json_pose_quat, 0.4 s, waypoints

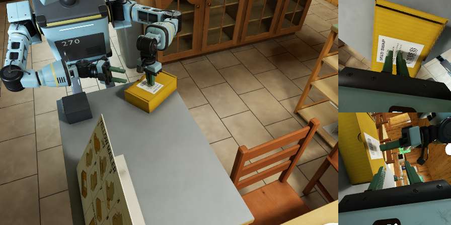R 503 148 136, 59 81 -1, 1 1 100, 49. L 552 268 100, 3 2 -100, -83 -55 -3, 10. Base. Camera 1537 4 946, -65 24 -72, 35 94 -1
{"right": {"position": [0.503, 0.148, 0.136], "rotation": [0.218, 0.223, 0.675, 0.669], "gripper": 0.049}, "left": {"position": [0.552, 0.268, 0.100], "rotation": [0.014, -0.881, 0.472, -0.008], "gripper": 0.010}, "base": [0.000, 0.000, 0.000]}

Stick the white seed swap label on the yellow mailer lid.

{"right": {"position": [0.536, 0.102, 0.153], "rotation": [0.215, 0.219, 0.672, 0.674], "gripper": 0.050}, "left": {"position": [0.541, 0.260, 0.080], "rotation": [0.013, -0.882, 0.472, -0.006]}}
